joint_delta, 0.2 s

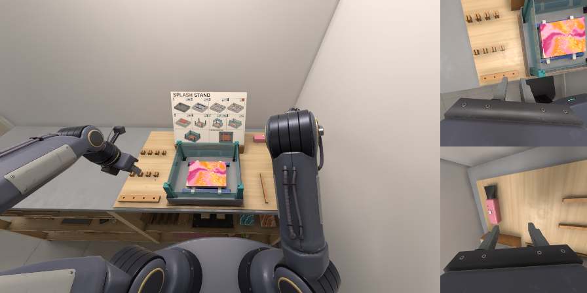R joints -32 50 -64 84 43 45 52, 612 -289 179, 39 -1 -92, -92 1 -39, 63. L joints -18 -8 -28 114 -20 57 -20, 366 328 261, 25 -6 -97, -26 -97 0, 26. Torso joints 577. Base. Head 0 47. Camera 52 1 730, 68 0 -73, 0 -100 0

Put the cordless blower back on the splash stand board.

R499500497498497505503500 B500500500
